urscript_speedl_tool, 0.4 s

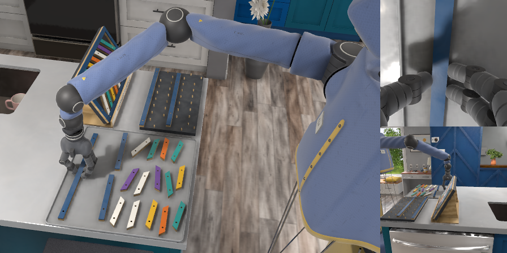R -333 1201 1040, 1 100 0, 99 -1 -11, 16, tips 0 -25 177, 15 14 178, -15 13 179. Base. Camera 2149, 4 67 74, 100 -6 0

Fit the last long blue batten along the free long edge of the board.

speedl(in_tool([0.000, -0.001, 0.001, 0.00, 0.00, 0.00]), a=5)
rq_move(255)
set_thumb([0.000, 0.035, -0.014])
set_index([0.000, -0.022, -0.010])
set_middle([0.000, -0.016, -0.010])
set_base([0.000, 0.000, 0.000])
